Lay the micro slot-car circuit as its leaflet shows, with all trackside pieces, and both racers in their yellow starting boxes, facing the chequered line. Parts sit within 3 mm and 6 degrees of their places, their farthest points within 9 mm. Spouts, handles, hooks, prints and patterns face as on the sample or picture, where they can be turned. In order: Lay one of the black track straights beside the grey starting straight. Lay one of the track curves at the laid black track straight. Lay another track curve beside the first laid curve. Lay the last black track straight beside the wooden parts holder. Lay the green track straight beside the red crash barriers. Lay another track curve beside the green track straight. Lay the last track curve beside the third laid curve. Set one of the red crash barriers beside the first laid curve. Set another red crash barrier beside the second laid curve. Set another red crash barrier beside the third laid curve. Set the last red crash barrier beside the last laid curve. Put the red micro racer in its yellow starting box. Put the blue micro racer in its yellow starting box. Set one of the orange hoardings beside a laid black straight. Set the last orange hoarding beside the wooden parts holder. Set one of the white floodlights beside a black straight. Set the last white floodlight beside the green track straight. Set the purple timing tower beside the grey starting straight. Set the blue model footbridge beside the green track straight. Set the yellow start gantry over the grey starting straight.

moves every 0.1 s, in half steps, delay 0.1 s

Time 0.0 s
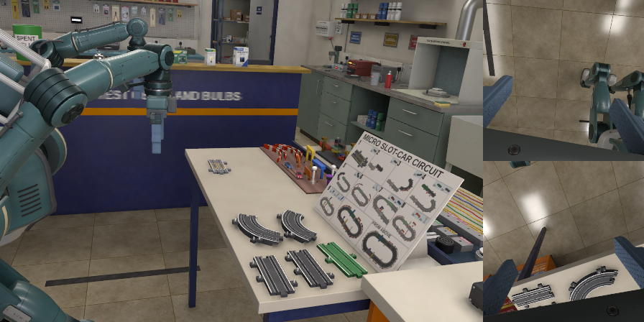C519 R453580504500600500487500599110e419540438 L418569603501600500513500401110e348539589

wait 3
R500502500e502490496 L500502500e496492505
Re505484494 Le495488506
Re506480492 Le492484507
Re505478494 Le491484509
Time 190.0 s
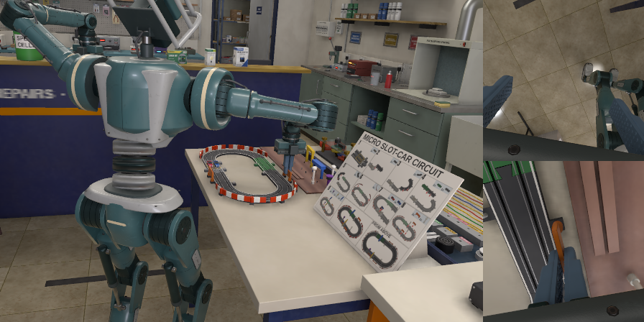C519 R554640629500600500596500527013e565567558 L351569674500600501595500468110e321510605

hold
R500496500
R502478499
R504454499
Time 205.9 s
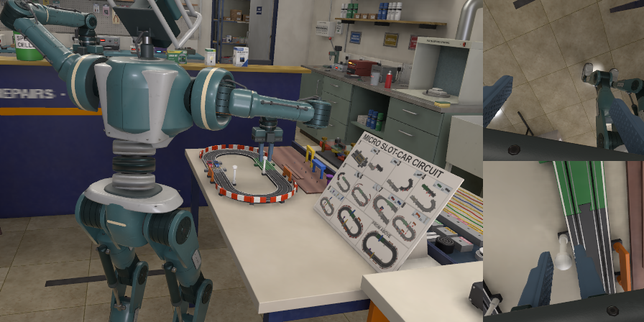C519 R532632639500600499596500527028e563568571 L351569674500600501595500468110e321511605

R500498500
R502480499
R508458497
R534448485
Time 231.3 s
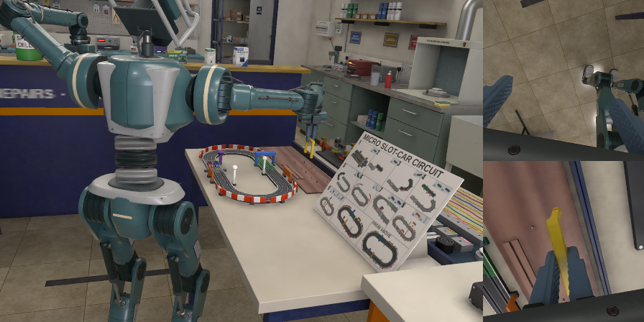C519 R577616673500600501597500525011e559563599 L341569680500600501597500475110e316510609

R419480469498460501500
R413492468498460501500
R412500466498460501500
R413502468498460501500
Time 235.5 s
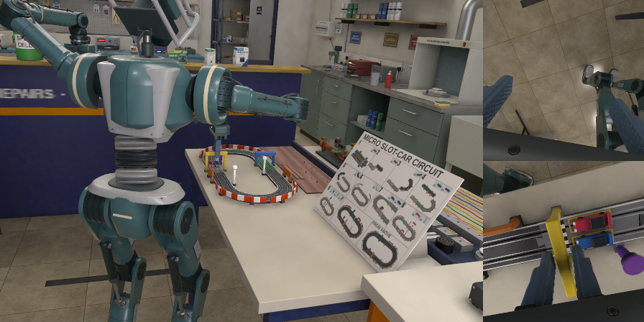C519 R484631641500600500473500596021e552573610 L341569680500600501597500475110e316510609

R502464499
R511440498
R526420493
R550422482499500498540
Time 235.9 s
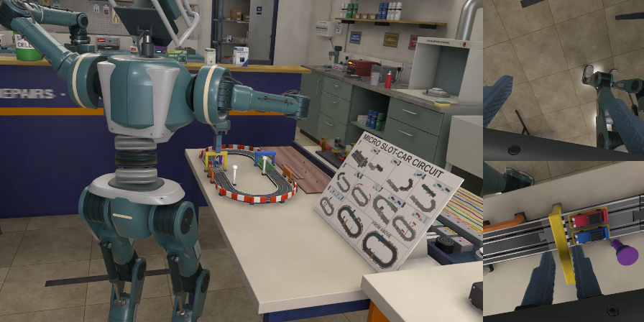C519 R485622641500600500473499596021e554568608 L341569680500600501597500475110e316510609

R575444473499500498540
R593466467500500500540
R598480461500500500540
R600484455499500498538
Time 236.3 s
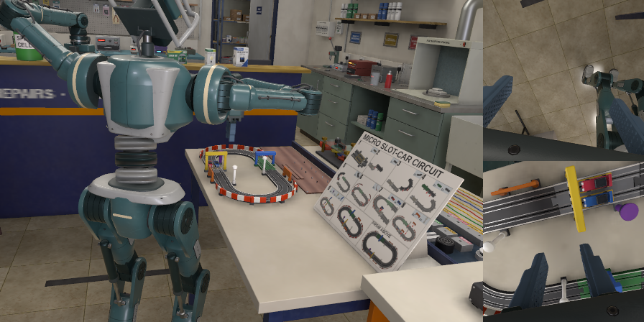C519 R502611635500600501473499596047e563562587 L341569680500600501597500475110e316510609

R596486450
R593486445
R589486439
R586484433
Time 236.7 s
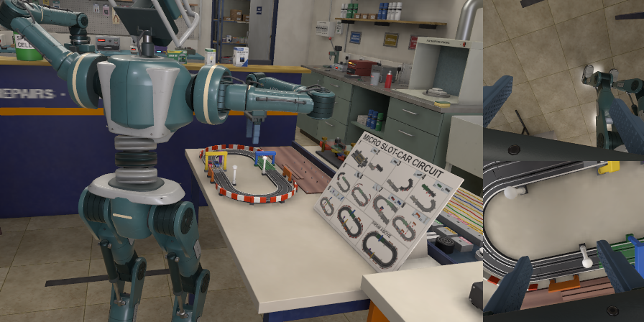C519 R522608624500600500473500596080e564558559 L341569680500600501597500475110e316510609

R582486428
R578486424e459494384
R574486419e449500390
R568486416e441496396
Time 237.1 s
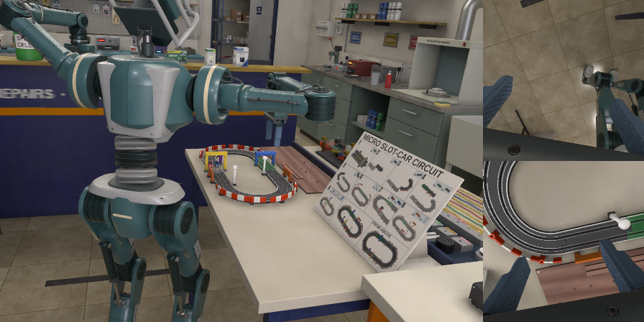C519 R539605609500600500473499596080e555556533 L341569680500600501597500475110e316510609

R564486411e434496404
R557490414
R551500420
R538512438
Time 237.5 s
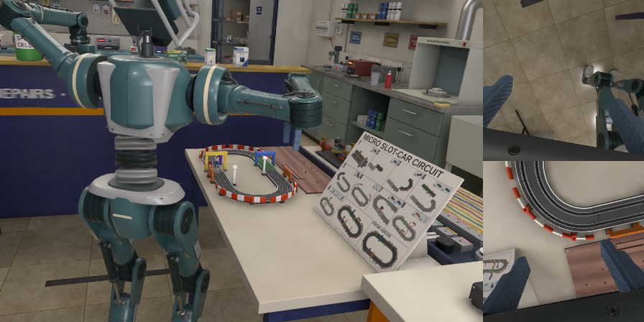C519 R551602591500600501473499596080e541556515 L341569680500600501597500475110e316511609

R524522463
R509522485
hold
R500504500
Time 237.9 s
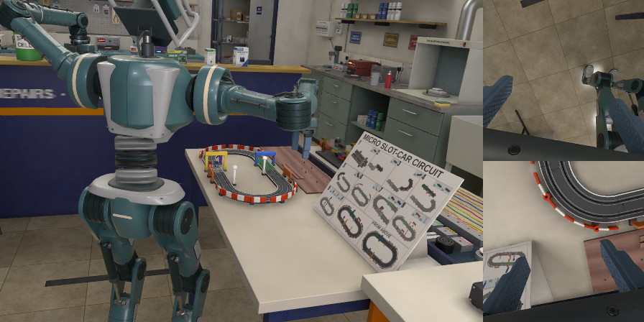C519 R556606584500600500473499596080e537555511 L341569680500600501597500475110e316511609

hold
hold
hold
hold
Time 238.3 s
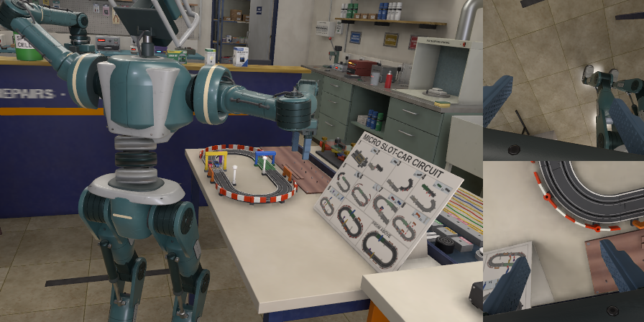C519 R556607584500600500473500596080e537555511 L341569680500600501597500475110e316511609

hold
hold
hold
hold
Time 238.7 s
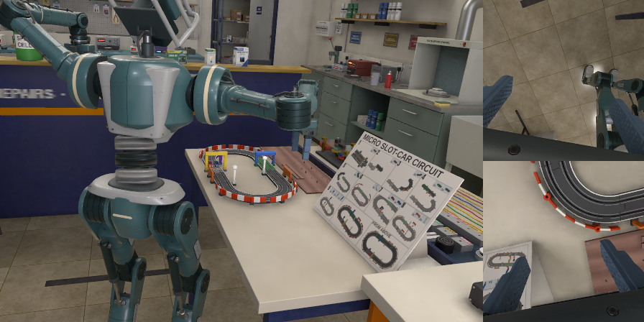C519 R556607584500600500473500596080e537555511 L341569680500600501597500475110e316511609

done
